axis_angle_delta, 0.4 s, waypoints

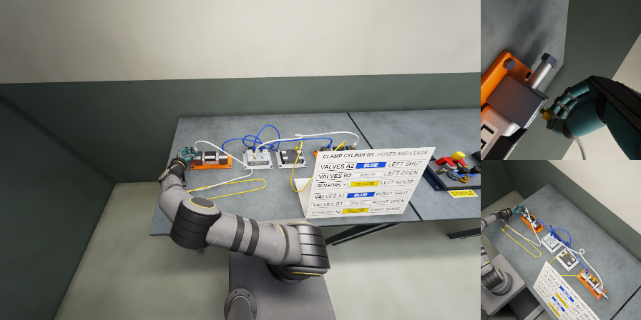R 514 349 937, 65 -68 -33, 71 70 -6, 7, tips 12 28 104, 20 48 105, 5 48 105. Base. Camera 12 156 1544, 59 -3 -81, -6 -100 0

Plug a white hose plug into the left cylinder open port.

position: 0.0 -0.1 -0.2; rotation: -0.22 0.96 -0.16 0.2; gripper: 0.9; thumb: 0.0 -0.1 0.0; index: 0.0 0.1 0.0; middle: 0.0 0.1 0.0
base: 0.0 0.0 0.0
